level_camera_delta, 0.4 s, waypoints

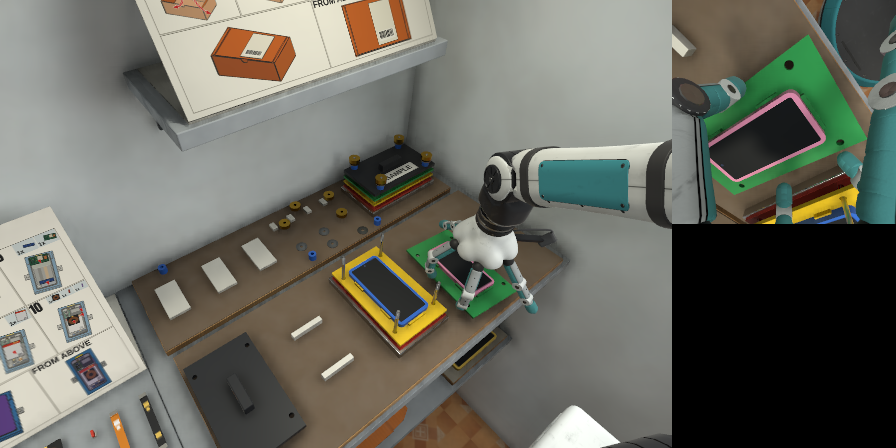R 241 596 464, -3 100 9, -85 2 -53, 114, tips 0 -65 147, 113 -37 129, 38 53 146, -38 53 146, -111 -36 131. Base. Camera 648, -1 70 71, 100 1 0

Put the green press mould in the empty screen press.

R500500499500500500519t500491500i500500500m506507500r494508500l498499498 B500500500
